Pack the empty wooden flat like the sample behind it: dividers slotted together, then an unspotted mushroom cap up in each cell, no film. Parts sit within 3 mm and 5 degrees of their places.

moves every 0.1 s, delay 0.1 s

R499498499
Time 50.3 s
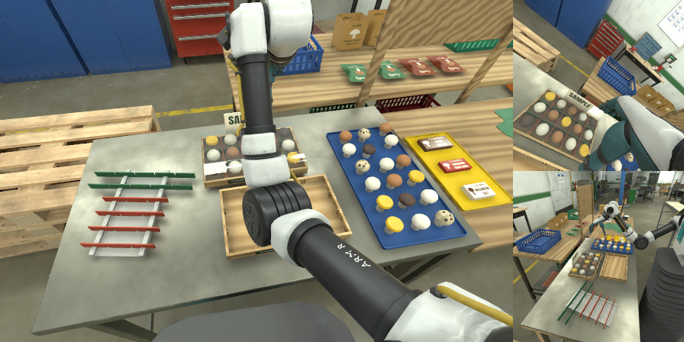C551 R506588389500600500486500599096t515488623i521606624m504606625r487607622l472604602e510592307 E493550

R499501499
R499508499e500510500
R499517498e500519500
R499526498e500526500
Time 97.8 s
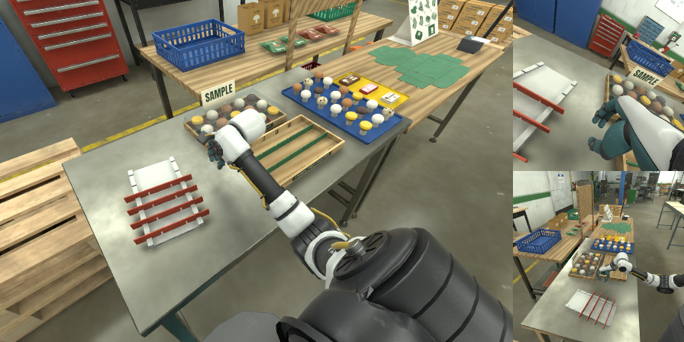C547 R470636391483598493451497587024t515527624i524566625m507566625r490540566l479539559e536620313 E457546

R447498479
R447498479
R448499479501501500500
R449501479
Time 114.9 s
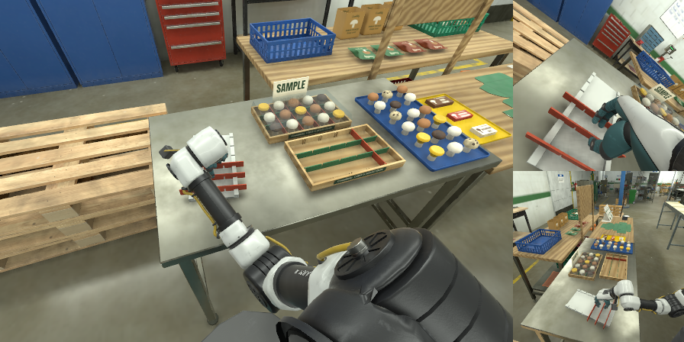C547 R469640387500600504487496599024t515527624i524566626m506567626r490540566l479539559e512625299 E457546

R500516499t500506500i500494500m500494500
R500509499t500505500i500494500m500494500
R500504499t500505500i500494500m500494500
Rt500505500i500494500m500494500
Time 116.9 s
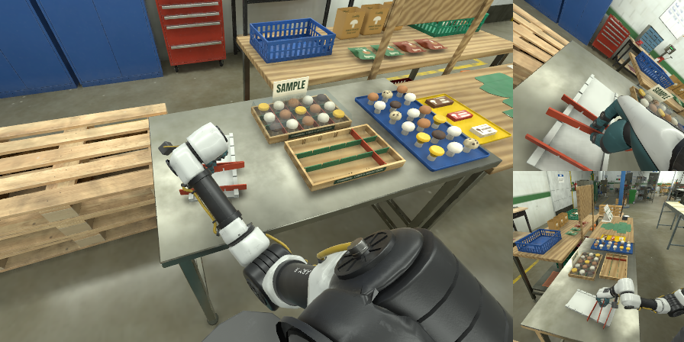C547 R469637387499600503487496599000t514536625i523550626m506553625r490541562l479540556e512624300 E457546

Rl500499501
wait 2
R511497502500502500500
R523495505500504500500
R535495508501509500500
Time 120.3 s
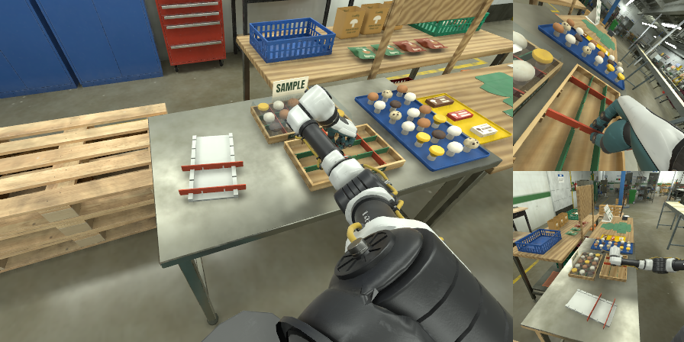C547 R571638414506600500598494519000t514536625i524550626m506553625r490541563l478539557e557599329 E457546

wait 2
R500501500500500501500
R500504501
R500506500
R500506499
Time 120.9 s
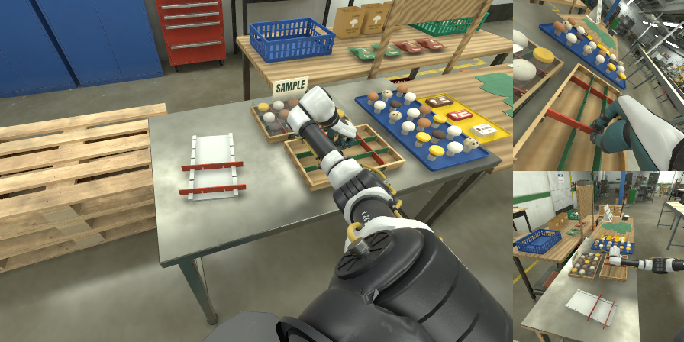C547 R571640415505600500598495519000t514536625i524550626m506553625r490541563l478539557e557599329 E457546

R500506499
R500506499
R499503498
hold
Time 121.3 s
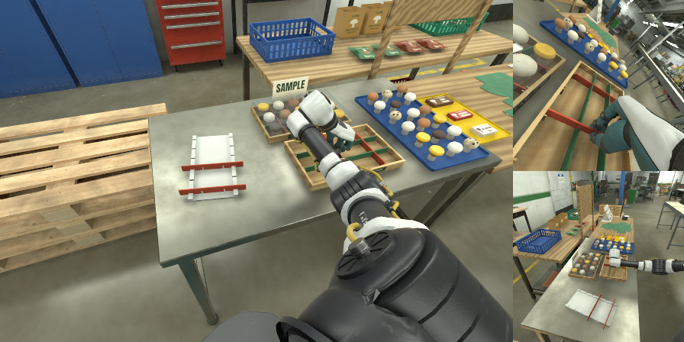C547 R571643415505600500598495519000t514536625i524550626m506553625r490541563l478539557e555600329 E457546

hold
hold
hold
R500505498
R500511498
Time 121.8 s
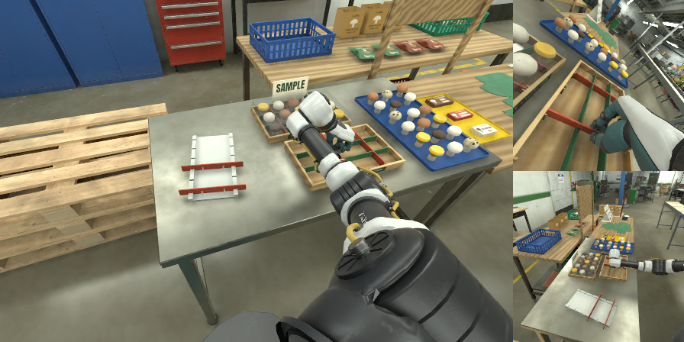C547 R571643415505600500598495519000t514537625i524550626m506553625r490541563l478539557e555600329 E457546

R500509498
hold
hold
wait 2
R500499499t501502499i500501500
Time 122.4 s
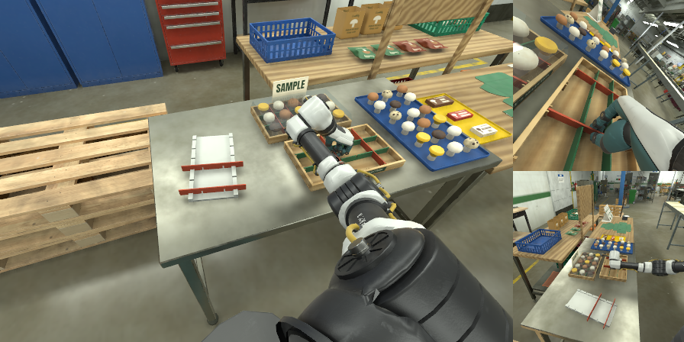C547 R571647415505600500598495519000t514537625i524550626m506553625r490541563l478539557e554601328 E457546

Rt500501500i500501500m500500501
R499498499t500498500i500503501m500502500
R499495498t500496500i501506501m500505500
R499486498t501490499i501515500m500511499r500500501l500500501
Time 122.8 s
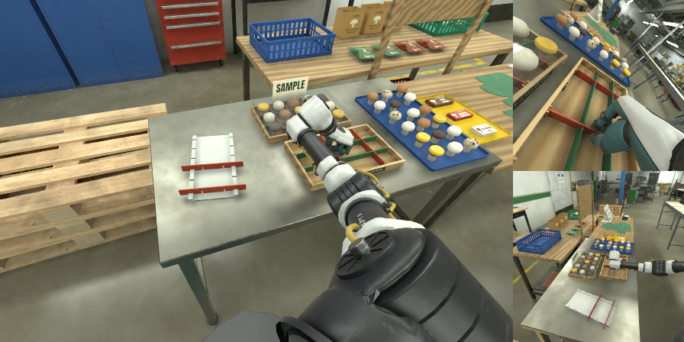C547 R571647415505600500598495519001t514535625i523550625m506553626r490541563l478539557e554601329 E457546

R497476497t501490500i500519499m500512500r500500502l500500502
R484472492500497501500t501495500i500513499
R469474486500493501500t500499500i500506499r500500502
R461483483501488501500m500501500
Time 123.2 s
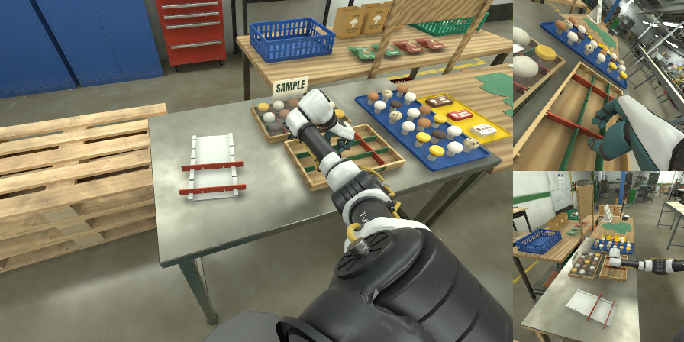C547 R569640414505600501598495520025t515526625i524567625m506566625r490541564l478539558e557600328 E457546

R460492482501484502500r500499501l501500501
R460498482501481503500
R461498483501481503500
R461499484501481502500
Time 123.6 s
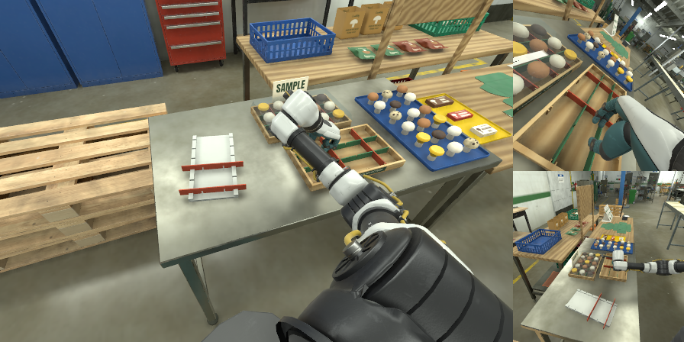C547 R553636408503600503592497540025t515527624i524566625m506567625r490540566l479539559e562604323 E457546

R461499484501481502500
R460498484501481503500
R461498484501481503500
R461498484501481503500
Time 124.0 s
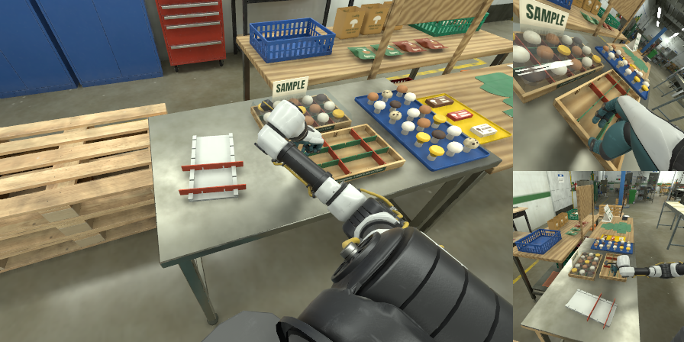C547 R537636401498600505578498563025t515527624i524566625m506567625r490540566l479539560e562609318 E457546

R461499484501481502500
R461499484501481502500
R461499484501481502500
R461498484502481503500
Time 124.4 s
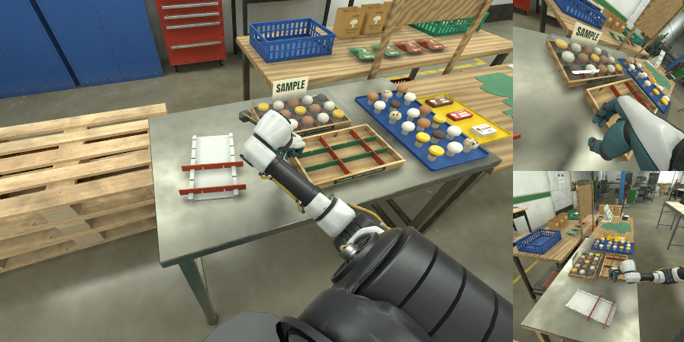C547 R521636395494600505558499582025t515527624i524566625m506567625r490540566l479539560e557616312 E457546

R460498484502481503500
R462499484501481503500
R462499484501481503500
R461498484501481502500
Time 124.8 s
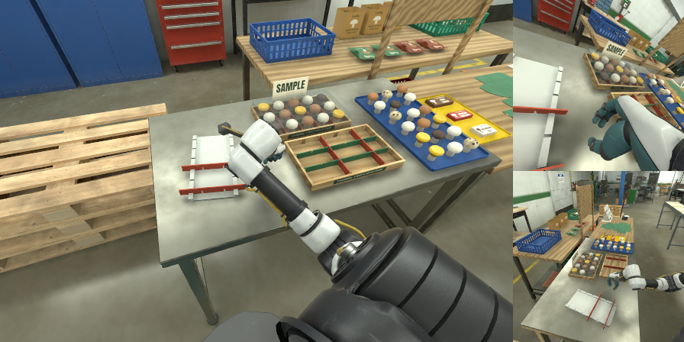C547 R505636389489599505533499594025t515527624i524566625m506567625r490540566l479539560e549622307 E457546

R461498484501481502500
R461498484502481503500
R461499484502482503500
R458501483501484502500
